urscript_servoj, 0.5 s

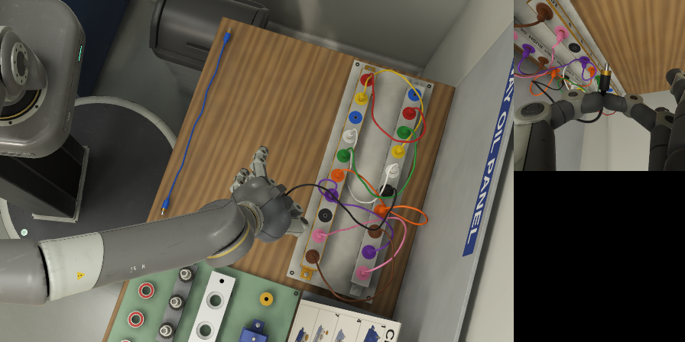R joints 84 61 72 116 144 -41 59, 577 -130 187, 36 39 -85, -75 66 -2, 0, tips 0 -7 157, 30 94 176, 0 14 159, -30 95 176. Torso joints 871. Base. Camera 543 -364 1408, -2 23 -97, 99 10 0
servoj([1.4686, 1.0626, 1.2624, 2.0269, 2.5134, -0.7211, 1.0219])
rq_move(255)
set_thumb([0.000, -0.007, 0.157])
set_index([0.030, 0.094, 0.176])
set_middle([0.000, 0.014, 0.159])
set_ring([-0.030, 0.095, 0.176])
set_torso([0.871])
set_base([0.000, 0.000, 0.0000])

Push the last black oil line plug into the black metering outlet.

servoj([1.4445, 1.3352, 1.2190, 1.9377, 2.3632, -0.4000, 0.9395])
rq_move(254)
set_thumb([0.000, 0.000, 0.153])
set_middle([0.000, 0.001, 0.152])
set_base([0.000, 0.000, 0.0003])
